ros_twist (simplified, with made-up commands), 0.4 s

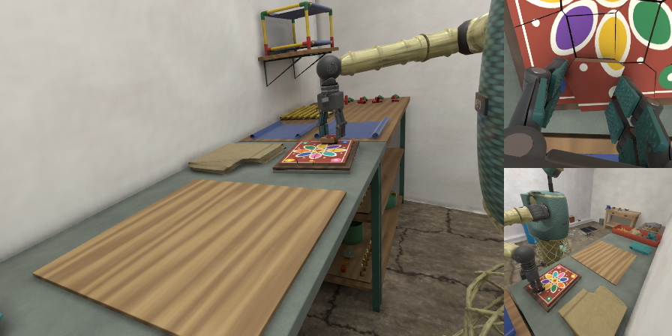R 526 -573 68, 1 0 -100, 94 -35 1, 55. Base. Camera 328 579 344, 41 -86 -31, -91 -38 -13

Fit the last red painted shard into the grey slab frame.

twist: {linear: {x: -0.003, y: -0.006, z: -0.003}, angular: {x: 0.00, y: 0.00, z: 0.00}}
gripper: {position: 0.045}
cmd_vel: {linear: {x: 0.000, y: 0.000}, angular: {z: 0.000}}
